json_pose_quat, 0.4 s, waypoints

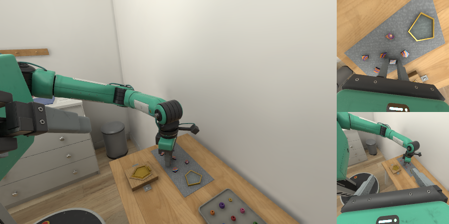R 361 -249 336, 29 76 -58, 95 -15 27, 110. L 596 -12 21, 0 0 -100, -45 -89 0, 25. Camera 484 -444 453, 22 87 -45, 97 -25 0
{"right": {"position": [0.361, -0.249, 0.336], "rotation": [0.195, -0.635, -0.621, -0.416], "gripper": 0.110}, "left": {"position": [0.596, -0.012, 0.021], "rotation": [0.000, -0.973, 0.231, -0.001], "gripper": 0.025}}

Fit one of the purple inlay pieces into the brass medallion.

{"right": {"rotation": [0.194, -0.635, -0.622, -0.416]}, "left": {"position": [0.596, -0.012, 0.017], "rotation": [0.000, -0.972, 0.234, -0.002]}}
